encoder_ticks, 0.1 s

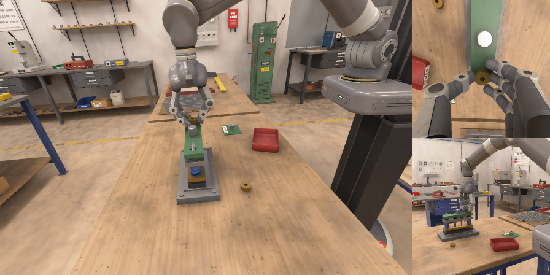R joints -23 45 -4 68 -20 80 -12, 695 241 1025, 0 0 -100, 99 15 0, 26, tips 0 -24 176, 30 16 177, 0 26 178, -30 16 177. Torso joints 784. Camera 591 803 1261, 10 -87 -48, -99 -8 -7
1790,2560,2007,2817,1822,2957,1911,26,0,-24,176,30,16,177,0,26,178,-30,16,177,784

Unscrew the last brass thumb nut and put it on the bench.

1789,2551,2006,2810,1816,2975,1905,12,0,-16,174,30,17,177,0,18,176,-30,17,177,784
